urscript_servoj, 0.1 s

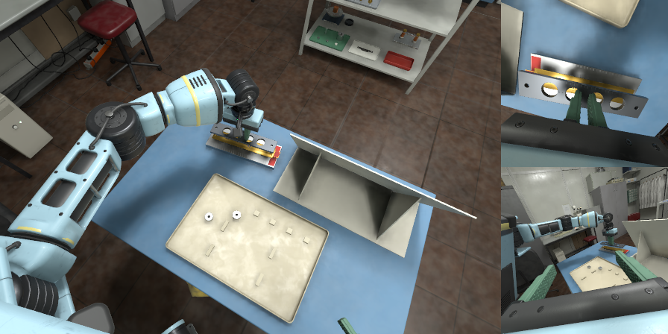R joints 67 42 -34 125 111 -46 142, 423 -40 289, 2 100 -7, 100 -2 -4, 110. L joints 113 50 -89 56 -91 82 -138, 614 490 79, 0 0 -100, -59 81 0, 13. Torso joints 347. Base. Camera 364 67 783, 26 39 -88, 84 -54 1
servoj([1.1679, 0.7272, -0.5911, 2.1845, 1.9412, -0.8033, 2.4829]) # right
rq_move(0) # right
servoj([1.9802, 0.8804, -1.5620, 0.9762, -1.5885, 1.4391, -2.4156]) # left
rq_move(226) # left
set_torso([0.347])
set_base([0.000, 0.000, 0.0000])

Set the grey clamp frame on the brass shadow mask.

servoj([1.1668, 0.7272, -0.5902, 2.1844, 1.9425, -0.8036, 2.4815]) # right
servoj([1.9776, 0.8737, -1.5611, 0.9661, -1.5879, 1.4374, -2.4202]) # left
rq_move(254) # left
